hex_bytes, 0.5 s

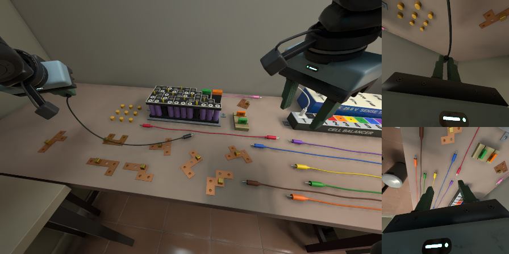R 229 174 223, 24 97 9, -36 1 93, 60. L -355 198 348, -26 70 67, -93 0 -36, 11. Base. Camera 1170, 0 70 72, 100 0 0

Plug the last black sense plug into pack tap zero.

8008008008008008007477FC79B809814803816FFF7FD804827
